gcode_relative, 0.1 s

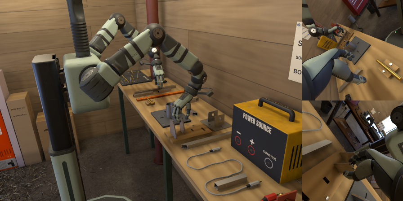R 431 -193 82, -1 0 -100, -99 -11 1, 28, tips 13 19 104, 20 60 105, 5 60 105, -8 34 56. L 465 198 126, 0 0 -100, 7 100 0, 66, tips 13 0 105, 20 -79 105, 5 -79 106, -8 -34 55. Base. Camera -7 -1084 572, 29 88 -37, 94 -33 -6

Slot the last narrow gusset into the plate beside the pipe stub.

T1 G91 G1 X-0.2 Y-0.2 Z-2.7 A0.0 B0.0 C0.0 S28.7
T2 G91 G1 X0.0 Y0.0 Z0.0 A0.0 B0.0 C0.0 S66.5
